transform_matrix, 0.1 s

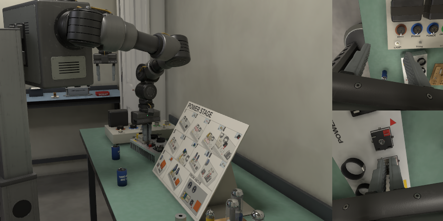R 455 -32 70, 0 0 -100, -98 18 0, 7. L 438 271 312, 0 0 -100, 82 -57 0, 60. Base. Camera -441 -1248 490, 63 76 -19, 77 -64 -1
right matrix: -0.178 -0.984 0.004 0.455 -0.984 0.178 -0.002 -0.032 0.001 -0.004 -1.000 0.070; gripper: 0.007
left matrix: 0.571 0.821 0.002 0.438 0.821 -0.571 0.000 0.271 0.001 0.002 -1.000 0.312; gripper: 0.060
base: 0.000 0.000 0.000

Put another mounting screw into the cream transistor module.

right gripper: 0.017
